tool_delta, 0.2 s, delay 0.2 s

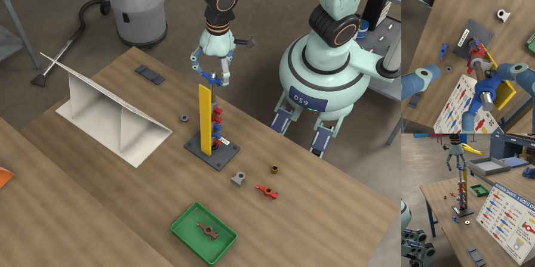R 27 819 825, -1 100 -2, -65 -2 -76, 80, tips 0 -47 147, 42 23 147, -42 24 147. Base. Camera 1171, -2 80 60, 100 2 0

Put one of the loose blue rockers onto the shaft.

R500500541474500500485t500500500i479497496m521497496 B500500500
